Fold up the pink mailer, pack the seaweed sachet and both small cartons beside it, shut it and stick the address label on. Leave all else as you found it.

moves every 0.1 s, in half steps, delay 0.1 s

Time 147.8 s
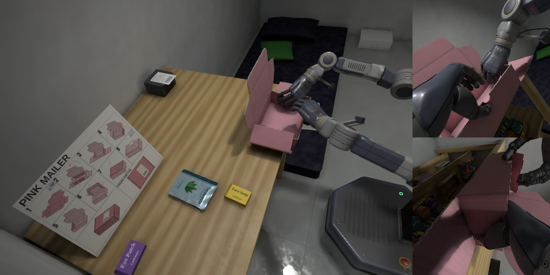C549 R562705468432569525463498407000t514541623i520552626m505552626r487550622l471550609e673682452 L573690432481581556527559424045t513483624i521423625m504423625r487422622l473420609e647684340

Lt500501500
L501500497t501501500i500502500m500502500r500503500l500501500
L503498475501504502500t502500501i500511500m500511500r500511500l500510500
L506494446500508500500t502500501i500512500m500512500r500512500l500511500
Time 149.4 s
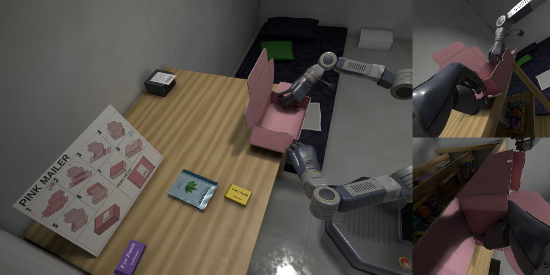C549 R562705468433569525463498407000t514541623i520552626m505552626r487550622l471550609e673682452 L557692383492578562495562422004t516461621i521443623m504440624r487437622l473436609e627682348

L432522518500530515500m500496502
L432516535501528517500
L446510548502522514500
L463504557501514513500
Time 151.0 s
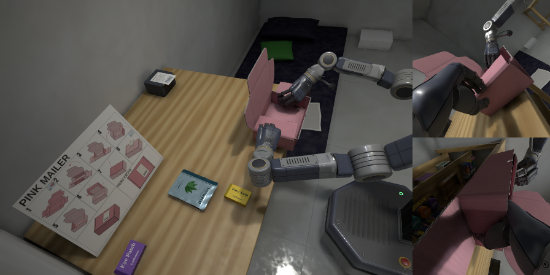C549 R562705468433569525463498407000t514541623i520552626m505552626r487550622l471549609e673682452 L537690407502577563457558431015t515468624i521439625m504438625r487437622l473435609e595664355

L511500528498508501500
L511502528498508501500
L510504518
L506504510500502500500i501493502
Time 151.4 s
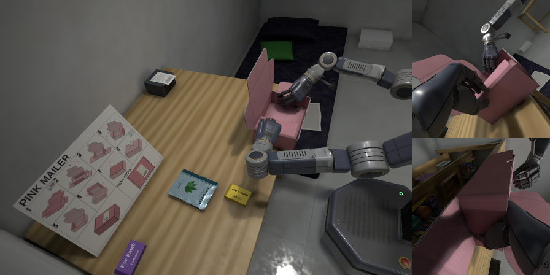C549 R562705468433569526463498407000t514541623i520552626m505551626r487550622l471550609e673682452 L538689411506578562452557433013t515468624i521443623m504438625r487437622l473435609e594662357

L505506507i501490503
Li501489504
Lt500503500i501484504m500497500r500498500l500497500
L506504508498500501500t500512500i501473503m500489500r500490500l500490500
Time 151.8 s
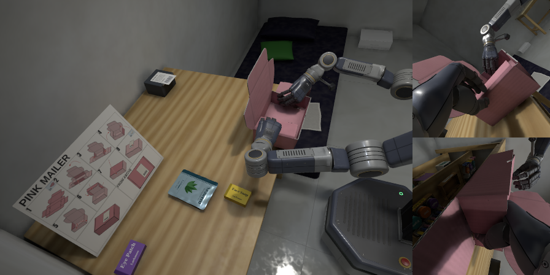C549 R562705468433569525463498407000t514541623i520552626m505551626r487550622l471550609e673682452 L538689412506578562452557434013t515468624i521444623m504438625r487437622l473435609e594661357

L506504510496500502500t500520500i501463502m500484500r500483500l499483500
L506500510496498502500t500518500i500470499m500483500l500486500
L503496507496498502500i499494499r500489500
L502498506496498502500i499506500m500494500l500495500
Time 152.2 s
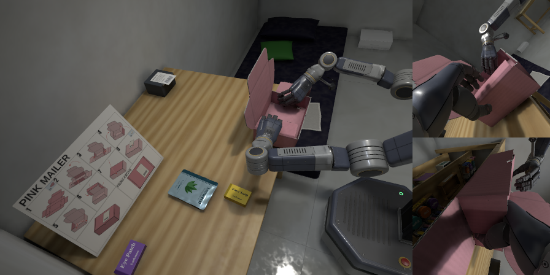C549 R563705468432569525463498407000t514541623i520552626m505551626r487550621l471549609e673682452 L539689413506579561451555432054t515485625i522410625m504422625r487422622l472419610e595662358

L503498503
L503498503496498502500i500505500
L502496506i500502500
L502498506496500502500
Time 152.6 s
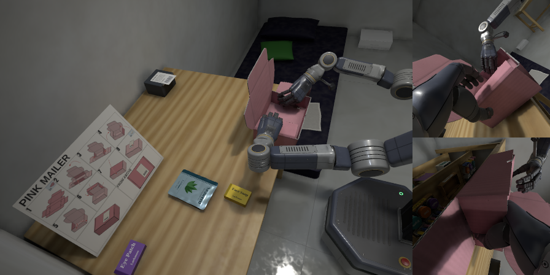C549 R562705468433569525463498407000t514541623i520552626m505551626r487550621l471549609e673682452 L540689414504580559452554431059t514490624i521415625m504417625r487417622l472414610e596663359

L504498505496500502500
L504496505496498502500
L504496505
L502498506496500502500
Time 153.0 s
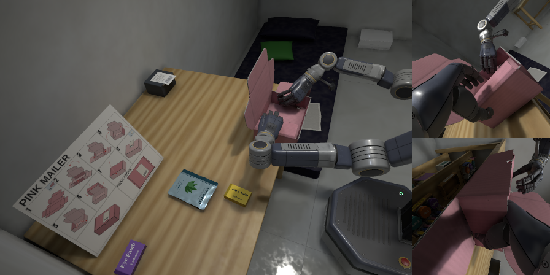C549 R562705468433569525463498407000t514541623i520552626m505551626r487550621l471549609e673682452 L540689415503582557452551428058t514490624i521417625m504417625r487417622l472414610e597664359

L502498506496500502500
L502496506497498503500
L504498505
L504498505496498502500
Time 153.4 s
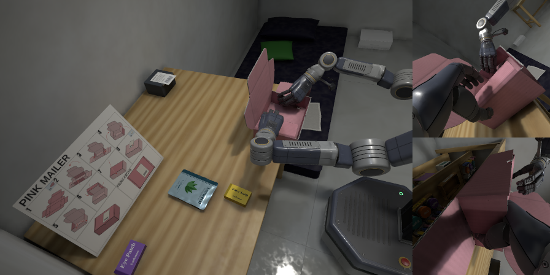C549 R562705468433569525463498407000t514541623i520552626m505551626r487550621l471549609e673682452 L540688416501584555452548427058t514490624i521417625m504417625r487417622l472414610e598664360

L502498506
L502500506496500502500
L502502506494500502500
L500506506493498503500
